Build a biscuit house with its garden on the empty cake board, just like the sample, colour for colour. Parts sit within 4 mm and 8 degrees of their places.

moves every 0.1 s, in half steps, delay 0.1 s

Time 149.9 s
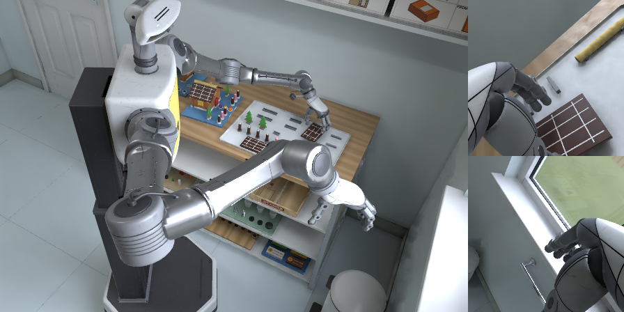C544 R569693404500600500600500503104t509490633i525612635m507613635r489613631e464650361 L606801623501600499419502559068t512491634i525407635m507407635r489457571e501737629

hold
hold
hold
hold
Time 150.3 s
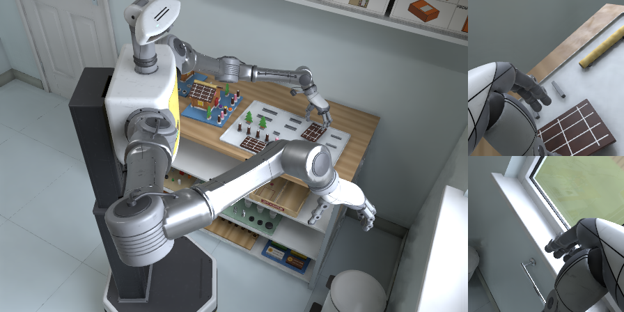C544 R569693404500600500600500503104t509490633i525612635m507613635r489613631e464650361 L606798624501600499419502559068t512491634i525407635m507407635r489457571e501736631

Lt500502500i499497500m500506499
Lt498508501i496491501m499523489
Lt498514500i494486500m499538470
L497498500t498515499i494488499m500536457
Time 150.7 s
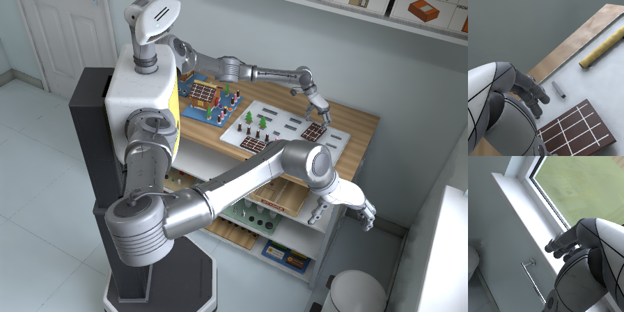C544 R569693404500600500600500503104t509490633i525612635m507613635r489613631e464650361 L606798624501600499419502559068t511497635i523400636m505425628r489457571e501736631

Lt499511498i495491498m503520460
Lm502506477
Lm500501491
Lm500500497
